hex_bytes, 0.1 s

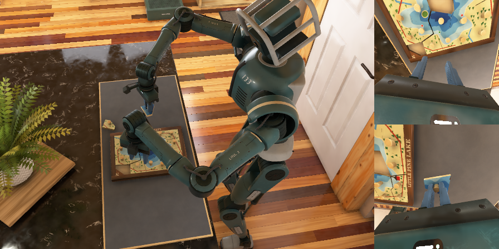R -139 1153 1095, 0 100 1, -54 -1 84, 13. L -153 1118 801, 0 100 0, 94 0 -33, 45. Base. Camera 1236, 2 75 66, 100 -2 0

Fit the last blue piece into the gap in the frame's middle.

8416F77FC8077ECA8EFF77777EC7C07FF8035C28F3800800800
